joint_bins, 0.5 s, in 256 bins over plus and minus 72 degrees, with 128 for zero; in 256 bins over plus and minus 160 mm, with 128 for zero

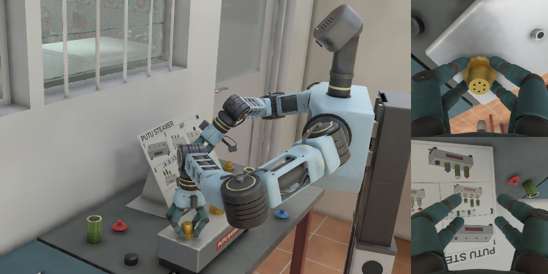R joints 59 45 -67 129 -138 87 169, 475 -94 206, 55 14 -82, 2 98 18, 46, tips 19 -31 131, 19 31 131, -19 31 131, -19 -31 131. L joints 64 58 -78 118 -107 88 -87, 408 209 115, 0 0 -100, -83 -56 0, 25, tips 20 20 129, 19 -22 130, -19 -20 130, -19 20 130. Torso joints 737. Base. Camera 120 1395 826, 20 -92 -33, -97 -23 7

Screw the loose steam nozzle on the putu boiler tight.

128 128 128 128 128 128 128 104 128 128 128 128 128 128 128 128 128 128 128 128 131 128 124 127 130 126 38 25 128 128 128 128 128 128 128 128 128 128 128 128 128 128 128 128
